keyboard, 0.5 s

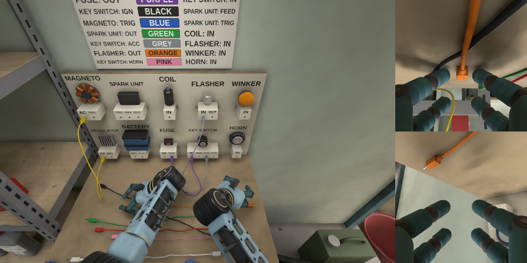R 144 576 360, 50 62 61, -77 0 64, 23, tips 19 -19 131, 19 20 131, -19 19 131, -19 -20 131. L -256 653 350, -79 61 -4, 5 0 -100, 23, tips 18 20 131, 19 -20 131, -19 -20 131, -19 20 131. Base. Head 0 41. Camera 1501, 0 66 75, 100 0 0

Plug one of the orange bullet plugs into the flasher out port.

R> x1 L> d4 r1 x17 thumb 0 -11 1 index 0 6 0 middle 0 9 0 ring 0 -9 0
